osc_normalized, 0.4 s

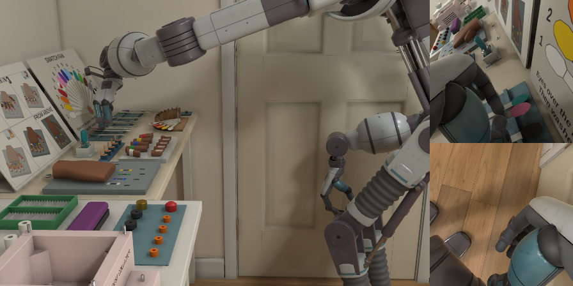R 166 -155 446, -62 -13 -77, 75 17 -63, 37, tips 21 29 153, 30 87 155, 6 87 154. L 813 420 806, -4 3 -100, 56 -83 -5, 0, tips 25 -46 134, 28 -69 135, 9 -54 85. Base. Camera -383 1488 1204, 55 -79 -28, -82 -57 -2

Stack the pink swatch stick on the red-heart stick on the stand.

[0.000, 0.000, 0.000, 0.000, 0.000, 0.000, 0.38, 0.000, 0.000, 0.000, 0.000, 0.000, 0.000, 0.000, 0.000, 0.000, 0.000, 0.001, -0.101, -0.007, 0.003, 0.003, 1.00, 0.000, 0.000, 0.000, 0.000, 0.000, 0.000, 0.000, 0.000, 0.000, 0.000, 0.000, 0.000]
